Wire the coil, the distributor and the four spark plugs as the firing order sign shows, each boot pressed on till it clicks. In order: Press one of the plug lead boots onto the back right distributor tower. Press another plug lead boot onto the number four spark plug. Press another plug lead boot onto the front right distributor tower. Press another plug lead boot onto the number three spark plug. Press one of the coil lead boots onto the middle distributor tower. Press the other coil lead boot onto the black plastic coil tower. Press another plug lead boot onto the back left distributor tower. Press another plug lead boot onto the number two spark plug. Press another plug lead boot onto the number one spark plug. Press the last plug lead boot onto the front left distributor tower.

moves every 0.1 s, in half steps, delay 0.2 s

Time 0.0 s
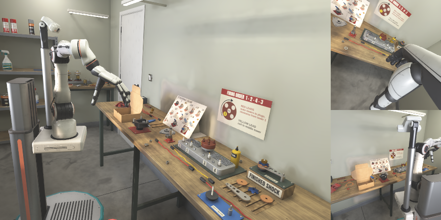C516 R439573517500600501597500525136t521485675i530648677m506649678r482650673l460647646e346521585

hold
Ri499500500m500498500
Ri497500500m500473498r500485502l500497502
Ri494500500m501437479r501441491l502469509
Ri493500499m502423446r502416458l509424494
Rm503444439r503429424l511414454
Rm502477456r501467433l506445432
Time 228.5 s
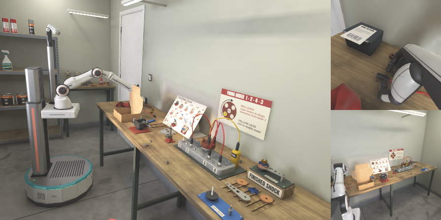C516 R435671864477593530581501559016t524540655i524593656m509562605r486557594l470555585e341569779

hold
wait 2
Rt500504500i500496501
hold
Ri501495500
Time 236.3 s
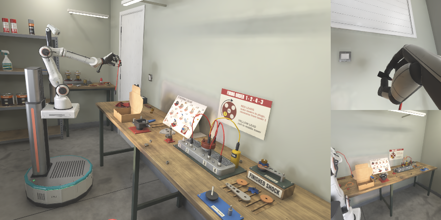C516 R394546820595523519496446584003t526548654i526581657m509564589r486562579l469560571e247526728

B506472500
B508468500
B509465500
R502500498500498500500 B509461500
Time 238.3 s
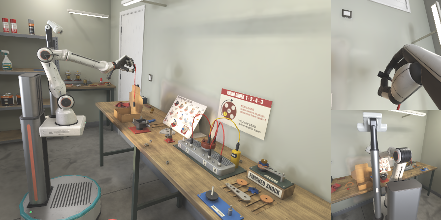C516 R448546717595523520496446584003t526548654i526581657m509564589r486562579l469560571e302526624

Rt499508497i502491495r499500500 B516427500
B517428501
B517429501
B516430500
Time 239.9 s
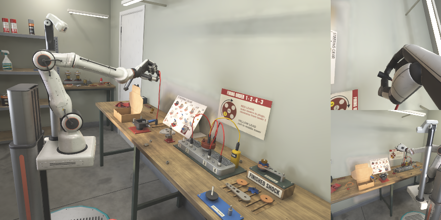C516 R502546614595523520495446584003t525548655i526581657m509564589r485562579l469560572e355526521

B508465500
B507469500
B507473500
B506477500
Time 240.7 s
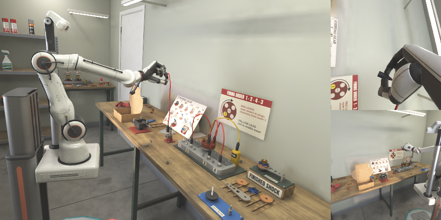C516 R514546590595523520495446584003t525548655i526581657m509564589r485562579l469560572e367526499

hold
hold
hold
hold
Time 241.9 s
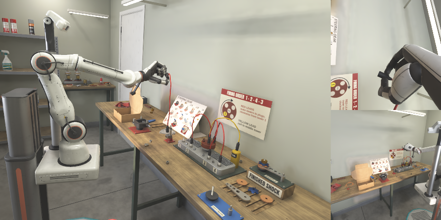C516 R515546588595523520495446584003t525548655i526581657m509564589r485562579l469560572e367526498

hold
hold
hold
hold
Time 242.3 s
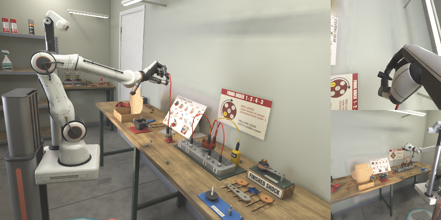C516 R515546588595523520495446584003t525548655i526581657m509564589r485562579l469560572e367526498

hold
hold
hold
hold
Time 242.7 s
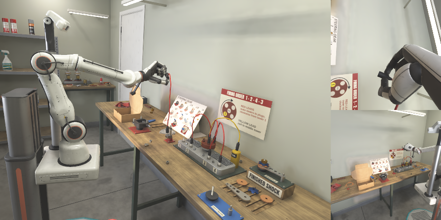C516 R515546588595523520495446584003t525548655i526581657m509564589r485562579l469560572e367526498

hold
hold
hold
hold
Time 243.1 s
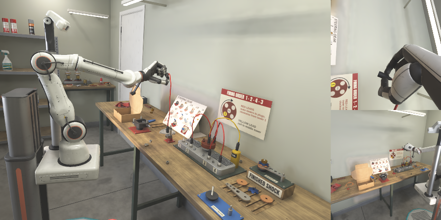C516 R515546588595523520495446584003t525548655i526581657m509564589r485562579l469560572e367526498

hold
hold
hold
hold
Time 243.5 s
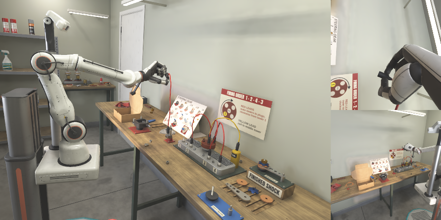C516 R515546588595523520495446584003t525548655i526581657m509564589r485562579l469560572e367526498

hold
hold
hold
hold
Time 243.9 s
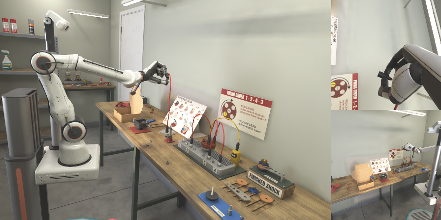C516 R515546588595523520495446584003t525548655i526581657m509564589r485562579l469560572e367526498

hold
hold
hold
hold
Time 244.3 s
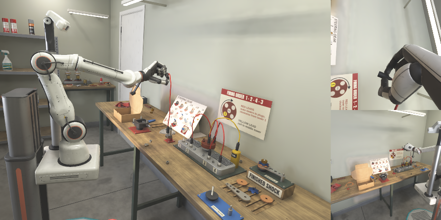C516 R515546588595523520495446584003t525548655i526581657m509564589r485562579l469560572e367526498

hold
hold
hold
hold
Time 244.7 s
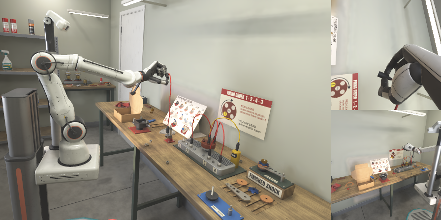C516 R515546588595523520495446584003t525548655i526581657m509564589r485562579l469560572e367526498

hold
hold
hold
R504504496
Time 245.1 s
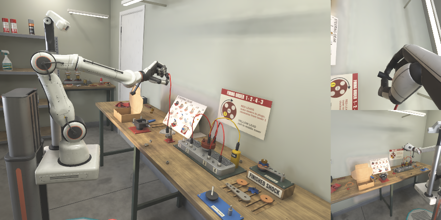C516 R515546588595523520495446584003t525548655i526581657m509564589r485562579l469560572e367526498

R509510493
R515520488
R520530482
R530542477
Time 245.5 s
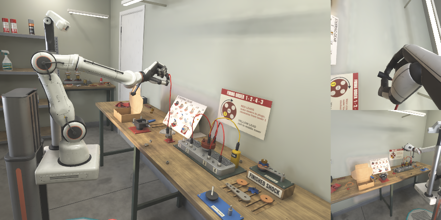C516 R516548587595523520495446584003t525548655i526581657m509564589r485562579l469560572e368525499

R537550472
R545562467
R545568465t500509496
R543576467t500508497
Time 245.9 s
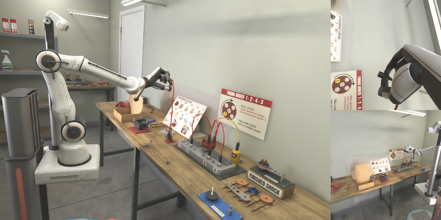C516 R523557582595523520495446584003t525548655i526581657m509564589r485562579l469560572e375523505

R537576472t500509496
R530578479498502500500t500508497
R524580483496502500500t500510496i502490494
R515580492494502501500t500509496i502491495
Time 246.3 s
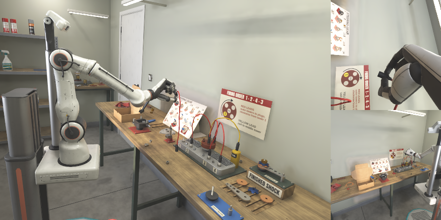C516 R532574575595523520495446584003t525548655i526581657m509564589r485562579l469560572e389521510

R510578501490502501500t500511495i502489494
R505574510484502502500t500513494i502488493
R504574516482500502500t500515494i502486492
R505572524478500504500t500513495i502488493
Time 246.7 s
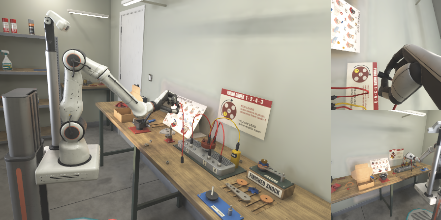C516 R535592575595524518496451587003t525548654i526580656m509564589r485562579l469560572e401522513

R507570531476500505500t501508497i502491496
R510564539474500505500t501510496i502490495
R515564545474500505500t501512495i502488494
R518562552476498505500t501514494i502487492
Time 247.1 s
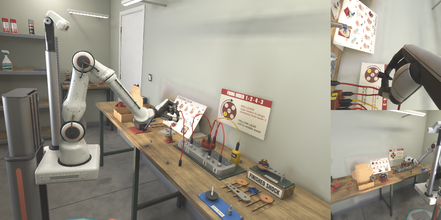C516 R537608580595529513498466594003t525548655i526581657m509564589r485562579l469560572e410523517

R522562558478498504500t501515493i503485491
R525558560478500504500t502517492i504483490
R526554558480500504500t502518492
R528550551482498502500
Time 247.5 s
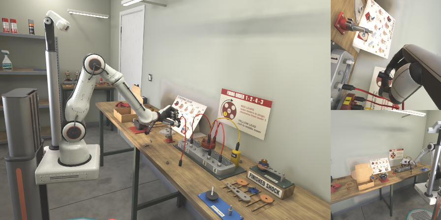C516 R542623592594534507498484599002t524548654i526580656m509564589r485562579l469560572e421527524

R529544543486498502500
R526536533490500503500
R523528526492500503500t506517492i494484490
R520520516496498500500
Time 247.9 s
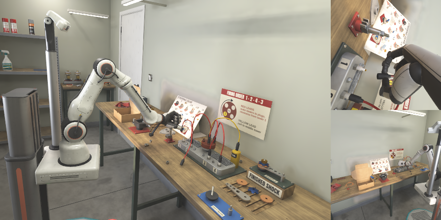C516 R549634602593537503499497600000t522550654i536579656m509564589r485562579l469560572e430532532

R515512508498498500500
R510504501
R506500499t506516493i496485491
Rt506512495i495488493
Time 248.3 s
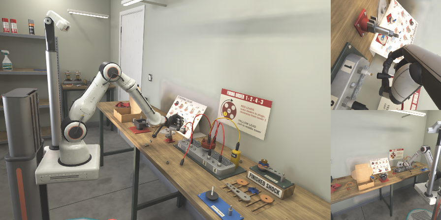C516 R553639606593538501498500600001t523549654i533579656m509564589r485562579l469560572e434535535

Rt505507497i495492496m500501499r500500499
Ri499492496
R500498496i501493496
Rm500500501r500500501
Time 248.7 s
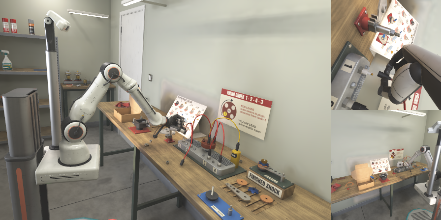C516 R553639606593538502498500600003t528548655i526580657m509564588r485562579l469560571e434536535

hold
hold
hold
R493502489491500495500t500512495i502488494m500499501l501500501
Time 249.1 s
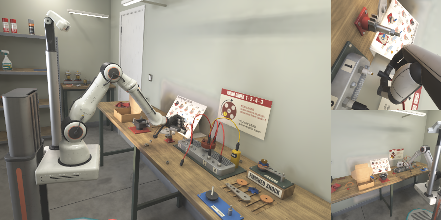C516 R554639606593538502498500600003t528548654i526581657m509565589r486561579l469560572e435536535

R488508479483502492500t501515494i503486493
R490510483i503485492
R495512492496500498500m500500499
R500512498t501515494
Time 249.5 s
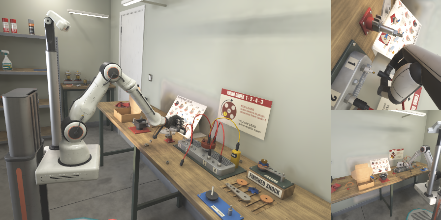C516 R552640603594534499499508600002t528549654i526581657m509564590r486562580l469560572e434535535

R500510498
R498510498
R496512498
R496514496
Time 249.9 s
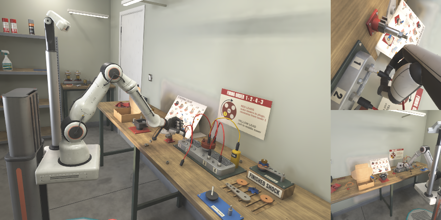C516 R552643603594534498499508600002t528549654i526581657m509564589r486562580l469560572e435536536

R495516494
R497522492t502518492i504482490
R499526492t502521490i504479488
R499530490t503524488i503475485
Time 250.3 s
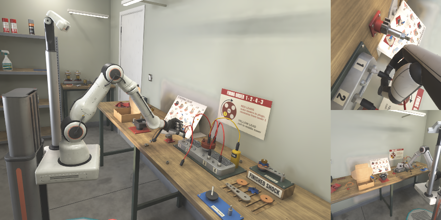C516 R552646603594534499498508600002t526549654i526581657m509564589r486562580l469560572e437537537

R498532486t506525487i499473482
Rt507528484i503471480
R501522490t508529483i506470479
Ri506470480
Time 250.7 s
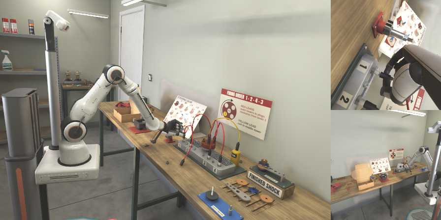C516 R552649602594534499498508600000t522551653i526581656m509564589r486562580l469560572e438539538

hold
hold
R501508494
R500502496
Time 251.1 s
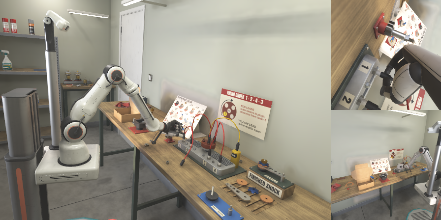C516 R552649602594534499498508600000t521551653i526581656m509564589r486562580l469560572e438539537

R500496496
R500492498
hold
hold
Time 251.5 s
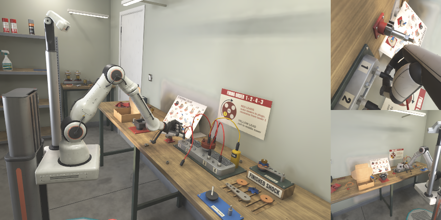C516 R552648602594535499499508600000t522551653i526581657m509564589r486562580l469560572e437538537

hold
Rt505527485i506472482
Rt502513494i502486493
Rt500499500i500499500l500500501
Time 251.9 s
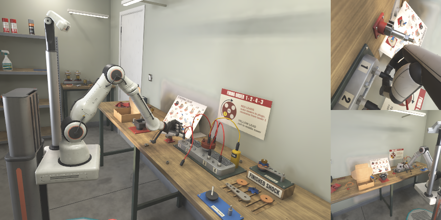C516 R552648602594534498499508600000t523551654i526581657m509564589r486562580l469560572e437538537

Ri500501500l500500501
Rt500499500i500501500l501500500
Rt500499499i500502499l501500500
Rt499497499i500503499
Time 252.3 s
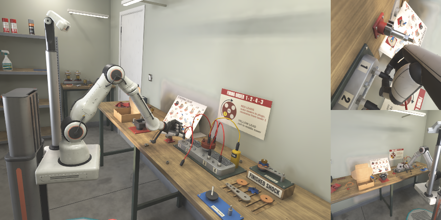C516 R552648602594534498499508600004t523548654i525583657m509564589r486562580l468560573e437538537

Rt500490500i499511499m500498507r500497504l501498505
Rt501488501m500499508r500498504l500499505
Rt501494501i499507500m500501510r500497509l500498505
Rt501500501i499501500m500500509r500499505l502496505
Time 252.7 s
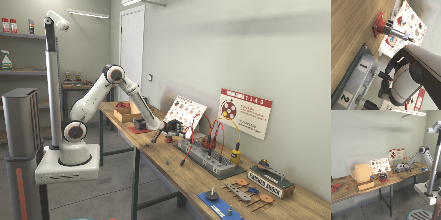C516 R552648602594534498499508600016t523540654i525592656m509562594r486559583l469558576e437538537

Rm500499508l502497505
Rr500500503l501499505
Rl500500502
Rm500500501r500500503l500500502
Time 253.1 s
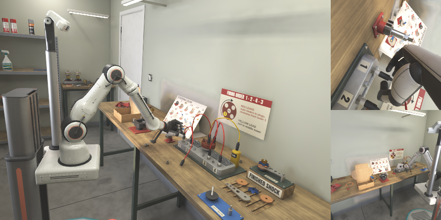C516 R552648602594534498499508600017t524539655i524594656m509562604r486558589l470555582e437538537

Rr500500503l500500501
R494496497
R485494496r500499502
R471492491500500502500
R456490481500498504500
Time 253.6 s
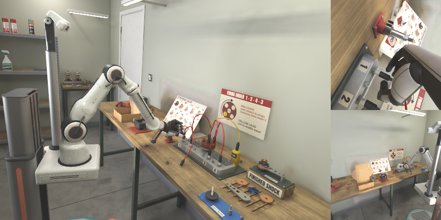C516 R551648602594534498499508600017t524540655i524594656m509562605r486558593l469555584e436537537

R446490464501498508500
R444492446499496512500
R444494432500494516500
R449498421498494518500
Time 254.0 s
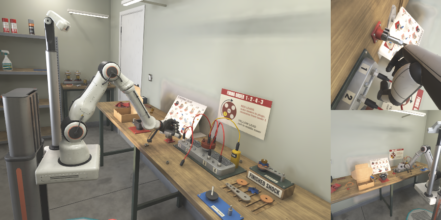C516 R541646597592538500497508600017t524540655i524594656m509562605r486557594l469555584e429531531

R459500414498496520500
R472498408498496520500
R486498405498494520500
R495500400496494521500
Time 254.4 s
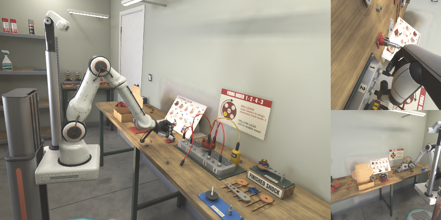C516 R530646581587550504491508599017t524540655i524594656m509562605r486557594l469555584e420526521

R501500397494496523500
R501498397494496523500
R501500397494496521500
R503500397494496521500
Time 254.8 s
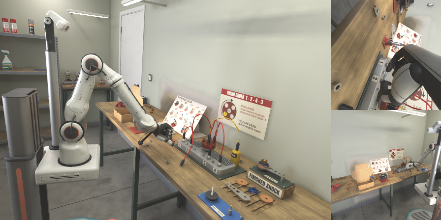C516 R528647561578562508484507598017t524540655i524594656m509562605r486557594l469555584e417524513

R514504406494496521500
R530508420494496521500
R546512443492496521500
R558514464492496519500
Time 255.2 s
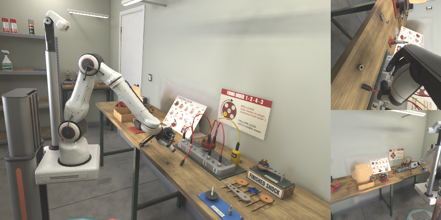C516 R529648541568573510478507597017t524540655i524594656m509562605r486557594l469555584e421526508

R556512482494498515500
R541508492497498508500
R520504498498500502500
R506500497
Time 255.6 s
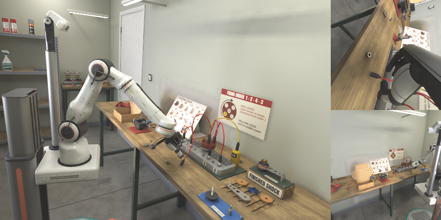C516 R540651534558581510474507596017t524540655i524594656m509562605r486557594l469555584e434532506

hold
R498498500500500500500
R498498500
hold
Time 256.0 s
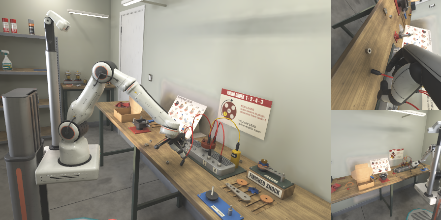C516 R541651534557581509474508596017t524540655i524594656m509562605r486557594l469555584e435532506

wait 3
R498498500
hold
hold
R501502506496502502500
R503506510493502507500
R506512517485502512500
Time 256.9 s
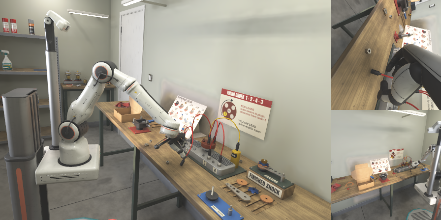C516 R541652534557582509474508596017t524540655i524594656m509562605r486557594l469555584e435532507

R509518523481504514500
R509524527479504514500
R507532527481504514500
R507540523489502509500
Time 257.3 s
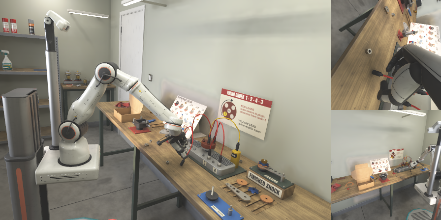C516 R543655537549587498475516595017t524540655i524594656m509562605r486557594l469555584e439534511

R506544515494500505500
R507538507
R510526503
R508518501
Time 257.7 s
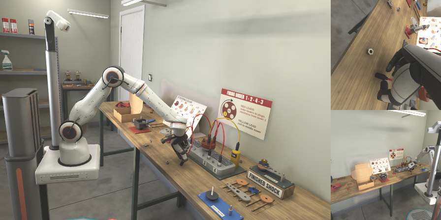C516 R544665542543590490474522594017t524540655i524594656m509562605r486557594l469555584e446539514

R504510500
R502502498
hold
hold
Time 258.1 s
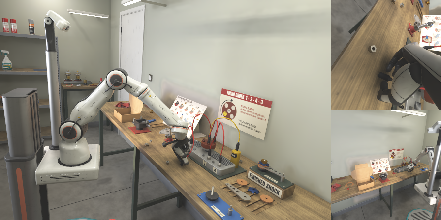C516 R546669542543590491474522594017t524540655i524594656m509562605r486557594l469555584e448541514

hold
Rt501505500i501495500
hold
Rt500504500i500495500
Rt500502500i500495500
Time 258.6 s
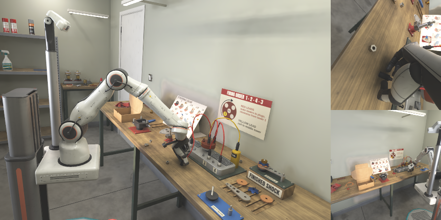C516 R546669542543590491474522594012t525543655i525590656m509562605r486557594l469555584e448541514

Ri501495500
Rt500502500i501495500
Rt500503500i501495500
Rt500504500i500495500
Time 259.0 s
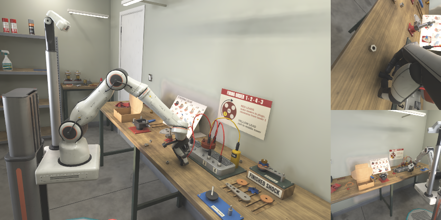C516 R546669542543590491474522594007t525545655i526585657m509562605r486557594l469555584e448541514

Rt500500499i500499500
Rt501506497i501494497m500500499r500500498l501501499
Rt501513494i502488493m500500496r500500496l501501497
Rt502520491i503482490m500500495r500500496l501501496
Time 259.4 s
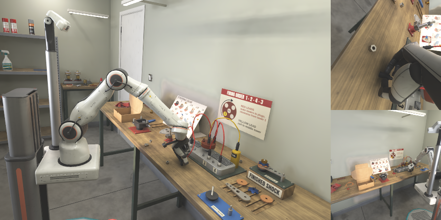C516 R546669542543590491474522594004t524546655i526582657m509562605r486557594l469555584e448541514

Rm500500495r500500496l501501496
Rm500500495r500500496l501501496
Rm500500496r500500496
Rm500500496r500501496l500501497
